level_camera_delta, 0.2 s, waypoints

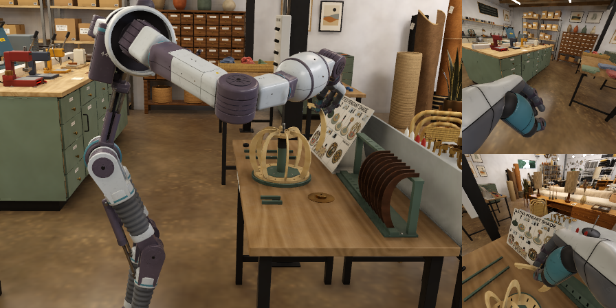R 350 335 1750, -33 85 41, 84 7 53, 1, tips 20 47 153, 31 67 153, 6 70 156. L -212 376 2609, 40 79 46, 70 5 -71, 14, tips 22 -41 153, 34 -75 155, 9 -75 154. Base. Camera 1437, 1 29 96, 100 -2 0

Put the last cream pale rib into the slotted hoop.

R489521501501470501499t500506498i499496498m500498499 L500500500500500500499t500500500i499500500m500501500 B500500500
